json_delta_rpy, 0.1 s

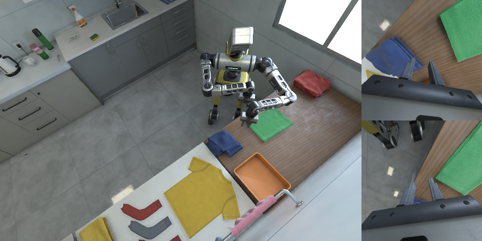R 301 129 151, 7 -3 -100, 0 100 -3, 35. L 480 159 151, 14 -8 -99, 0 100 -9, 34. Base. Camera 1165 26 1345, -45 -25 -86, -27 95 -14

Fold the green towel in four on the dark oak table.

{"left": {"position": {"x": -0.4, "y": 0.2, "z": 0.4}}, "base": {"forward": -0.1, "left": 0.0, "turn_left": 0.6}}
